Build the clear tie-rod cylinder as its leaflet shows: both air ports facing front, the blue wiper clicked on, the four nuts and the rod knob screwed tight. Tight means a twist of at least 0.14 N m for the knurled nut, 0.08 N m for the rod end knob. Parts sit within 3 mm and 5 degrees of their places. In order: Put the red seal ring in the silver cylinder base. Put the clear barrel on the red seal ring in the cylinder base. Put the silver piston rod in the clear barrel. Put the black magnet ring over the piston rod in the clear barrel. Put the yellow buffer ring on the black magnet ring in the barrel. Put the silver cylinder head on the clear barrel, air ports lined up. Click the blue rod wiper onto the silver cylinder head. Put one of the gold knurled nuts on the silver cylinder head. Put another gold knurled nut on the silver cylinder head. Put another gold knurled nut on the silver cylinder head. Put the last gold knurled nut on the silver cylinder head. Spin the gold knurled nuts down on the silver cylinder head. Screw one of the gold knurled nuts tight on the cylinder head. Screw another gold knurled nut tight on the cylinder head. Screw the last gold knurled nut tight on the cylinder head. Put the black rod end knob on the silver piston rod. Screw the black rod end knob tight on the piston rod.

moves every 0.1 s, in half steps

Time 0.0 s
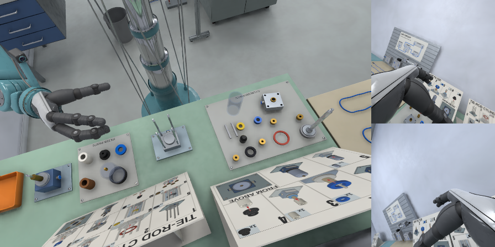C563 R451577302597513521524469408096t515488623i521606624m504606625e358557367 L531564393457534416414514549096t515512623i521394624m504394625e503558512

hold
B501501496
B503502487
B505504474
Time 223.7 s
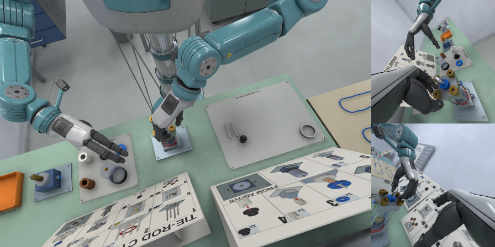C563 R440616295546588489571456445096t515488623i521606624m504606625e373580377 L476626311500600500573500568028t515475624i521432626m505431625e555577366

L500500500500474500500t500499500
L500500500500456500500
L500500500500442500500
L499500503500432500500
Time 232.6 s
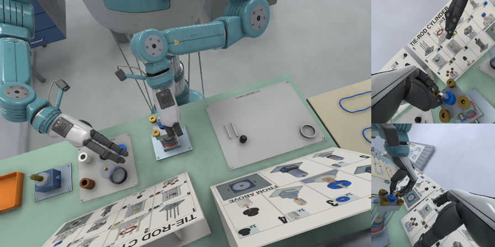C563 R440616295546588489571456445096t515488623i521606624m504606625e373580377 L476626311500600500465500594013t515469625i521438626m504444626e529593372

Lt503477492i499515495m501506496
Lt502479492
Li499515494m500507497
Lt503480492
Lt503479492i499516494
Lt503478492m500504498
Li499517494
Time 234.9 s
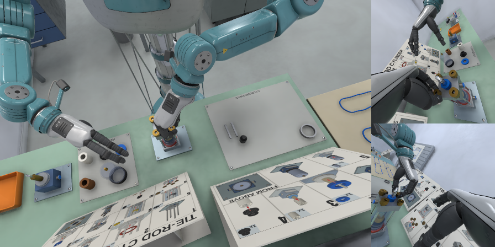C563 R440616295546588489571456445096t515488623i521606624m504606625e373580377 L477626311501600500565500576007t517465624i521438626m504449623e554579367

L496498500501532502500
L494498501501518502500
L494498501
Lt498472487i499523490
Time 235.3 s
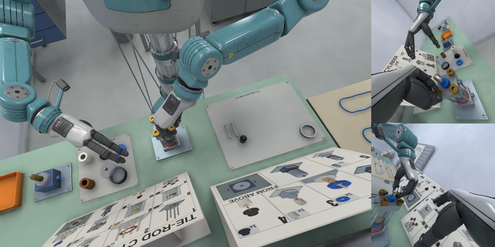C563 R440616295546588489571456445096t515488623i521606624m504606625e373580377 L477626311500600500573500568007t518465624i520438626m505449623e555577366

hold
L498500501500500500500
Lm500499500
hold
Lt497473488i501524490m500499501
L500500500
hold
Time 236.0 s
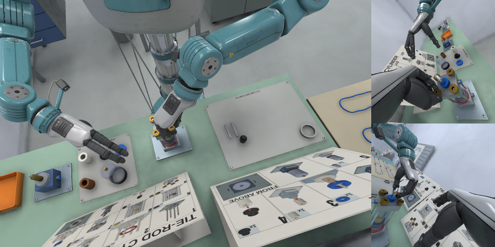C563 R440616295546588489571456445096t515488623i521606624m504606625e373580377 L477626311500600499573500569007t517464624i522437626m505448624e556577366

hold
hold
Lt498475489i497522491
Lt498487496i499511497
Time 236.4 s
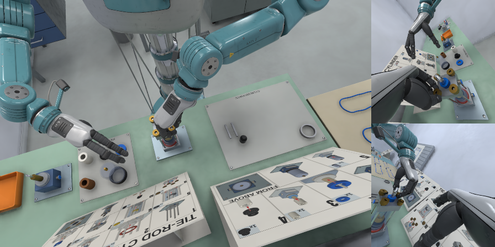C563 R440616295546588489571456445096t515488623i521606624m504606625e373580377 L477626311500600500573500569007t516464624i522437626m505448624e556577366

Lt501500500i501500500
Lt501501500i502499500m500499500
Lt500501500i501499500m500498500
Lt499502499i500498499m500497500
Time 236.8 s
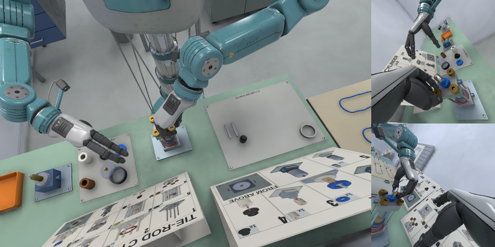C563 R440616295546588489571456445096t515488623i521606624m504606625e373580377 L477626311500600500573500569010t518467624i523435626m505447624e556577366

Lt499503499i500497499m500495500
Lt499508500i499492499m500485501
Lt499507501i499494500m500484501
Lt499505501i499499500m500486501
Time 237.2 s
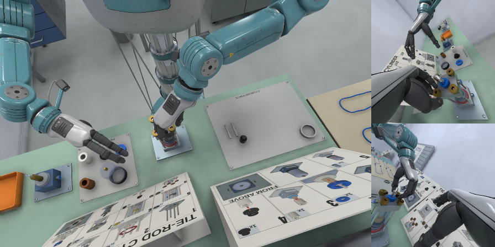C563 R440616295546588489571456445096t515488623i521606624m504606625e373580377 L477626311500600500573500568026t516473624i522429625m505435624e556577366

Li499503500m500496501
Lt499500500m500501501
Li500502500
hold
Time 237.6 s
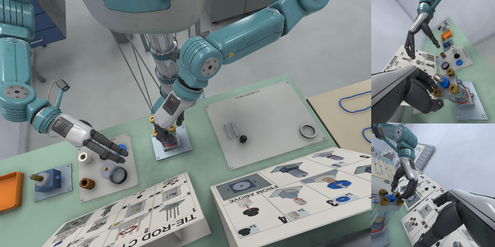C563 R440616295546588489571456445096t515488623i521606624m504606625e373580377 L477626311500600500573500568028t515474624i521432625m505432626e556577366

hold
L498482501
L493466504500496500500
L481466512500480500500
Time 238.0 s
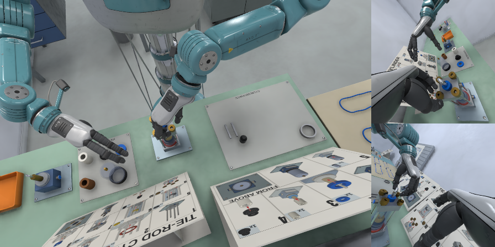C563 R440616295546588489571456445096t515488623i521606624m504606625e373580377 L476622311500600500571500570027t515474624i521432625m505432626e556576365

L467478519500462500500
L458490523500450500500
L454500525500444500500
L456506524500446500500
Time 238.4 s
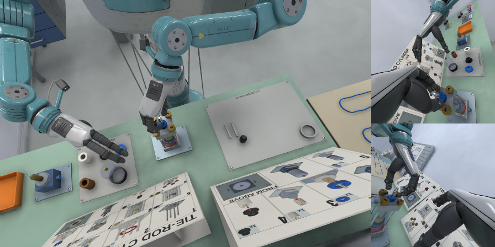C563 R440616295546588489571456445096t515488623i521606624m504606625e373580377 L467620316500600500542500591027t515474624i521432625m505432626e546584367

L459506521500452500500
L470506517499466498500
L483504511499480498500
L494502505500490500500
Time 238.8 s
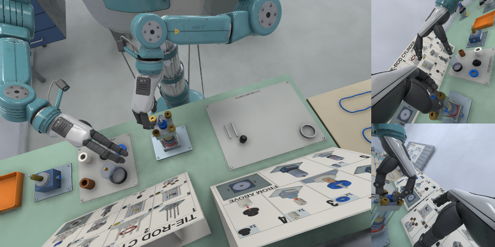C563 R439616295546588489571456445096t515488623i521606624m504606625e373580377 L462621319500600500521500598027t515474624i521432625m505432626e534590369

L498500501
hold
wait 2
L500512500
L499522498500502500500
